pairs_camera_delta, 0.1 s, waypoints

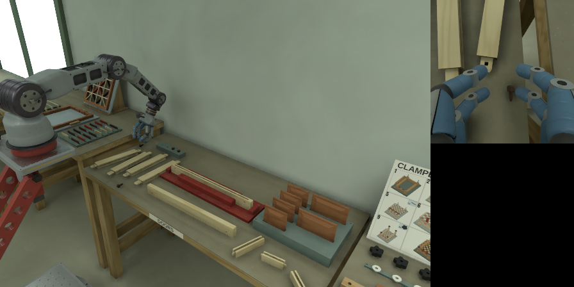R -426 -29 1821, -40 91 9, -75 -38 53, 38, tips 18 -27 147, 18 27 147, -18 27 146, -18 -27 146. Base. Camera 872, 1 -89 -45

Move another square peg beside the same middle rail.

position x=-5 y=+7 z=+9 rotation rx=+0.3 ry=+0.3 rz=-0.1 grip=+1 thumb thumb_x=+0 thumb_y=+0 thumb_z=+0 middle middle_x=+0 middle_y=+0 middle_z=+0 ring ring_x=+0 ring_y=+1 ring_z=+0 | base forward=+0 left=+0 turn_left=+0.0
